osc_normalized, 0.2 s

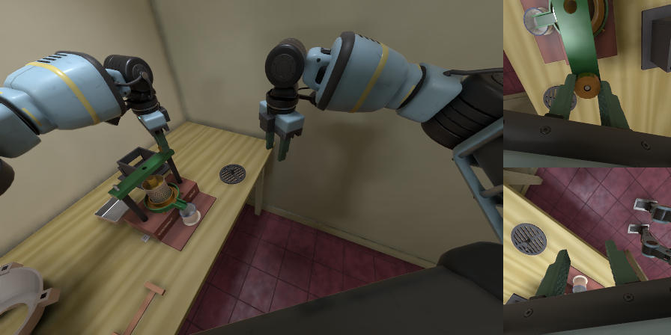R 523 -155 280, 0 0 -100, -95 -30 0, 46. L 658 168 245, 0 0 -100, 86 51 0, 30. Base. Head -12 45. Camera 186 -17 571, 69 -15 -71, -21 -98 0

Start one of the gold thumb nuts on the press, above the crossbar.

[0.000, 0.000, 0.000, 0.000, 0.000, 0.000, 0.15, 0.000, 0.000, 0.000, -0.002, 0.000, -0.694, 0.64, 0.000, 0.000, 0.000, 0.000, 0.000]
